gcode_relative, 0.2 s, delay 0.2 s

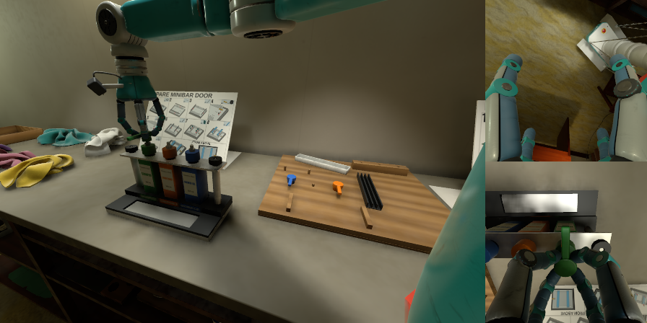R 628 -225 993, 0 0 -100, 94 -35 0, 21, tips 0 -17 122, 16 0 123, 0 17 123, -18 0 122. L 347 300 1218, 0 0 -100, 0 -100 0, 126, tips 0 73 123, 73 0 123, 0 -73 123, -73 0 123. Base. Head -46 23. Camera 141 -66 1110, 64 -66 -39, -72 -70 0

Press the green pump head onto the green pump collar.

T1 G91 G1 X0.0 Y0.1 Z-4.3 A0.0 B0.0 C0.0 S5.8
